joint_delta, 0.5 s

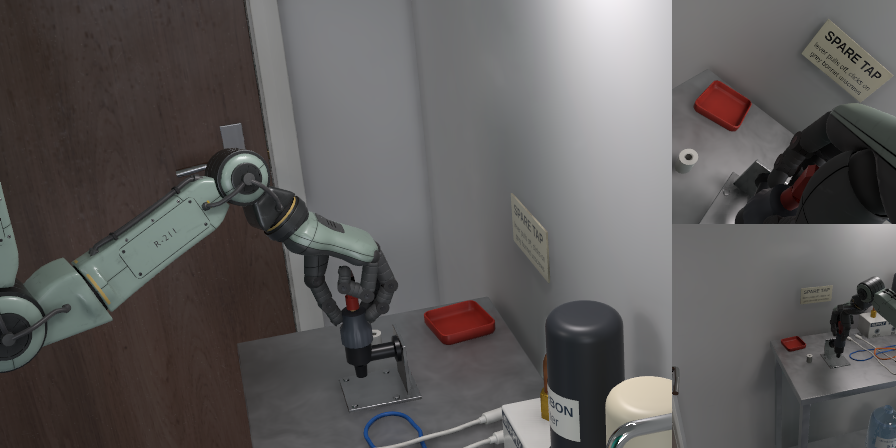R joints -27 -8 119 -13 -76 20, 479 175 135, 1 0 -100, 99 11 1, 25, tips 18 35 148, 32 78 149, 8 81 150, -13 52 67. Torso joints 822. Camera 466 -1144 821, 1 92 -39, 99 -6 -12

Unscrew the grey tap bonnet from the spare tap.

R637523479793484047485t502527490i498487496m500487495r500499500
